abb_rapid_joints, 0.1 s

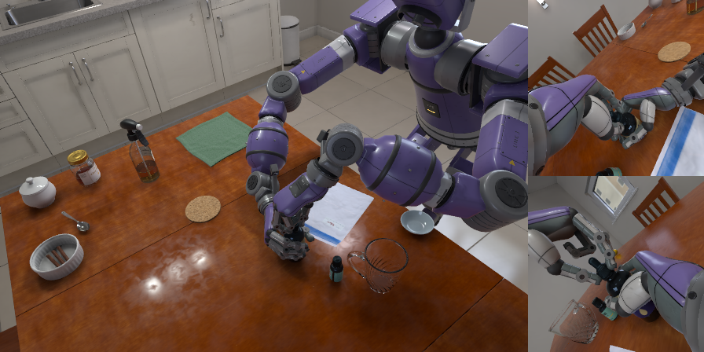R joints 109 17 -109 59 -142 -37 -53, 609 124 823, -34 93 -10, 94 35 6, 8, tips 21 31 121, 25 58 123, 4 50 122, -12 56 120. L joints 104 34 -58 98 51 -82 38, 619 95 875, 0 0 -100, -97 26 0, 14, tips 12 -30 123, 25 -59 125, 5 -60 125, -10 -43 56. Torso joints 288. Camera 910 519 1487, -36 -65 -67, -83 55 -9
T_ROB_R: MoveAbsJ [108.8,16.5,-109.4,58.8,-142.4,-36.9,-53.1], vmax, fine, tool0;
T_ROB_R: g_MoveTo 7.6;
T_ROB_R: Set_thumb [20.6,31.3,121.5];
T_ROB_R: Set_index [24.8,58.1,123.4];
T_ROB_R: Set_middle [3.9,49.6,122.4];
T_ROB_R: Set_ring [-11.8,56.3,120.2];
T_ROB_L: MoveAbsJ [104.1,34.1,-57.9,98.3,51.0,-82.3,38.3], vmax, fine, tool0;
T_ROB_L: g_MoveTo 14.4;
T_ROB_L: Set_thumb [12.4,-29.8,123.2];
T_ROB_L: Set_index [24.8,-58.5,125.2];
T_ROB_L: Set_middle [5.0,-59.7,124.9];
T_ROB_L: Set_ring [-10.5,-43.3,55.7];
Set_torso [287.7];

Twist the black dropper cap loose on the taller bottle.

T_ROB_R: MoveAbsJ [107.9,15.9,-109.7,57.2,-142.4,-37.3,-52.9], vmax, fine, tool0;
T_ROB_R: g_MoveTo 0.0;
T_ROB_R: Set_thumb [20.2,67.3,105.4];
T_ROB_R: Set_index [19.8,35.5,114.2];
T_ROB_R: Set_middle [4.7,42.1,118.7];
T_ROB_R: Set_ring [-11.6,53.1,119.0];
T_ROB_L: MoveAbsJ [104.1,33.4,-58.2,98.8,49.1,-84.0,41.9], vmax, fine, tool0;
T_ROB_L: g_MoveTo 0.1;
T_ROB_L: Set_thumb [29.4,-59.9,110.2];
T_ROB_L: Set_index [19.9,-39.6,116.3];
T_ROB_L: Set_middle [5.0,-43.2,116.2];
T_ROB_L: Set_ring [-10.5,-43.4,55.7];
